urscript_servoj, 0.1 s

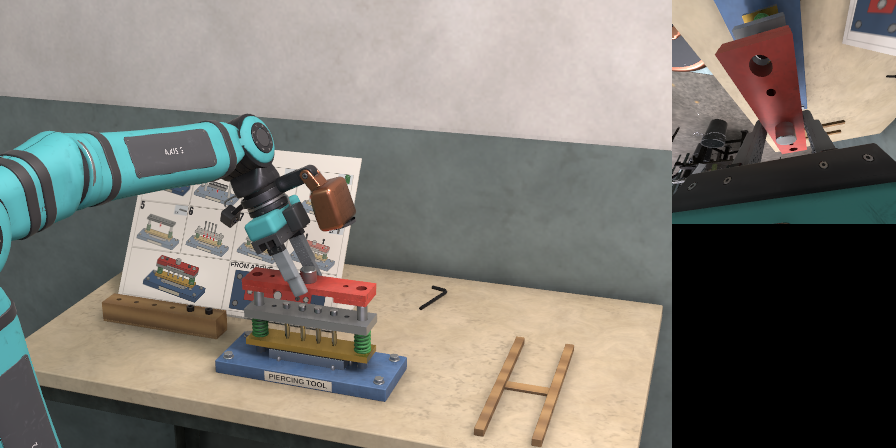R joints 6 -18 117 -27 77 87, 477 -142 155, 3 -45 -89, 100 5 0, 50. Camera -814 -769 776, 86 38 -35, 40 -92 -1
servoj([0.0997, -0.3066, 2.0469, -0.4760, 1.3479, 1.5114])
rq_move(139)

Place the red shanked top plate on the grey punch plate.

servoj([0.0974, -0.3073, 2.0463, -0.4800, 1.3498, 1.5138])
rq_move(163)
